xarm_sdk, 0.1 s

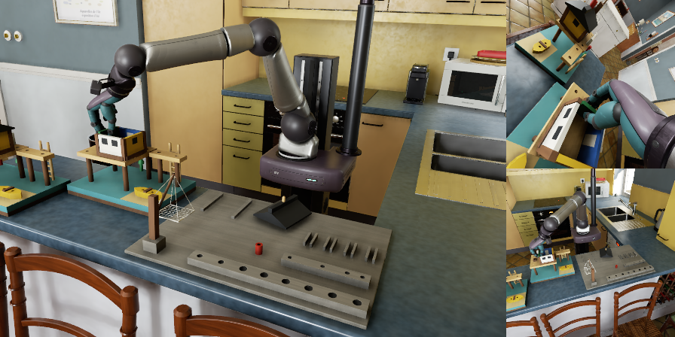R 503 -402 168, -16 -1 -99, 1 -100 1, 3, tips 15 36 124, 23 55 125, 6 54 126, -10 43 56, -22 42 51. Base. Camera 1315 393 496, -85 -37 -36, -41 91 3
arm.set_servo_cartesian([503.4, -401.6, 167.7, 179.5, 9.4, 0.7])
arm.set_gripper_position(29)
arm.move_thumb(14.6, 36.4, 124.4)
arm.move_index(23.0, 54.8, 125.3)
arm.move_middle(5.8, 54.4, 126.0)
arm.move_ring(-9.9, 42.8, 56.1)
arm.move_little(-22.1, 42.1, 50.8)
base.move(0.0, 0.0, 0.0)

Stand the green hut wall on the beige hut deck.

arm.set_servo_cartesian([503.2, -402.3, 162.0, 179.5, 9.4, 0.7])
arm.set_gripper_position(0)
arm.move_thumb(14.1, 48.3, 120.5)
arm.move_index(22.5, 48.6, 122.6)
arm.move_middle(5.5, 48.1, 123.1)
arm.move_ring(-10.0, 43.1, 56.0)
arm.move_little(-21.7, 42.1, 50.7)
base.move(-0.2, 0.0, 0.0)
